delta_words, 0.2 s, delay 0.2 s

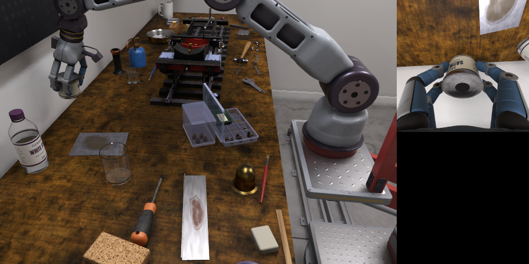R -389 413 845, -30 95 5, -16 0 -99, 46, tips 19 -31 146, 18 31 146, -18 31 146, -18 -32 146. Camera 550, 0 57 82, 100 0 0

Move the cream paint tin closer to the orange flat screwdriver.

R left 23 down 76 away 15 ccw 2 tipleft 1 close 15t499512497i500483495m500483495r500517496
